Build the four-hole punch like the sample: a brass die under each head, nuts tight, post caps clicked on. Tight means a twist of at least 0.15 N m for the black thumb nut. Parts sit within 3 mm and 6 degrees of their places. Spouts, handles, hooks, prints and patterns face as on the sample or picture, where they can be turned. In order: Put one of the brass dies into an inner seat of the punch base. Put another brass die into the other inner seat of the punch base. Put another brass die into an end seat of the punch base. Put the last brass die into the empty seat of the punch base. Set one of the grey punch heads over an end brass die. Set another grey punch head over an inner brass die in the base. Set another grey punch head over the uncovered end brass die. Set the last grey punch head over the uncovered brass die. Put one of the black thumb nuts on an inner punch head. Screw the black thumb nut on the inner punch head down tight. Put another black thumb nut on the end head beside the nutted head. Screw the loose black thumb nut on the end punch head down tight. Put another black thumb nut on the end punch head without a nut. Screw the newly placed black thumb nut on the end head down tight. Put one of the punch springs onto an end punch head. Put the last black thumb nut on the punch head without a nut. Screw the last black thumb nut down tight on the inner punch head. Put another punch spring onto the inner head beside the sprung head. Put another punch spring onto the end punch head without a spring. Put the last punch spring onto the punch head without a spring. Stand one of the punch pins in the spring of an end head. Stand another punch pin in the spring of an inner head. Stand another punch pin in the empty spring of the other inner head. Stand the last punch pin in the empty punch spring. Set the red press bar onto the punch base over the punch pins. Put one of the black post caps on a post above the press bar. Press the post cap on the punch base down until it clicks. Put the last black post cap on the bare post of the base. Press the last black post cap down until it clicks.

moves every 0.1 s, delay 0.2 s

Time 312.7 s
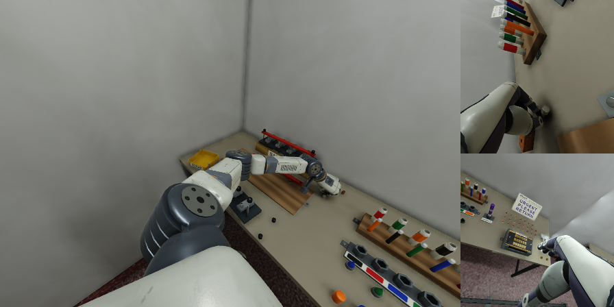C536 R614543140500600500592500539096t515488623i521606624m504606625r487607622l472604602e555558097 L618649372530587540420500561000t514460625i516445626m507456567r490458559l479459553e507589355 E567536

Lt501510499i499489499m500500502r500500502l500501501
Lt501515499i499484499m500500505l500501504
L500501500t501511500i499484499m500500505l500501504
Lt500505500i499488499m500500505r500500502l500501504
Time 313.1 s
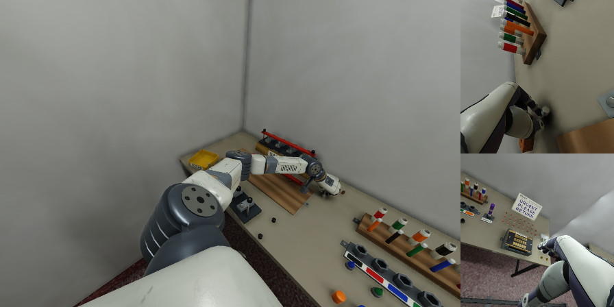C536 R614543140500600500592500539096t515488623i521606624m504606625r487607622l472604602e555558097 L618649372530587540420500561008t515469624i515437625m507456569r490458560l478460555e507590355 E567536

Lm500500502l501501503
Li500500501m500500502r500501505
hold
Li500503501
